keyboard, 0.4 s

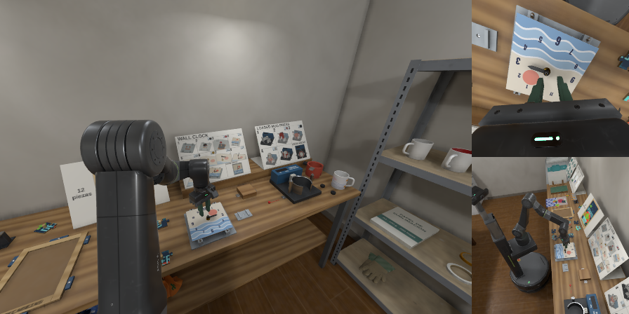R -143 552 569, 0 100 0, -66 0 -75, 27. Base. Camera 633, 0 44 90, 100 0 0

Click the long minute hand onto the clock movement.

> a94 r5 s7 q31
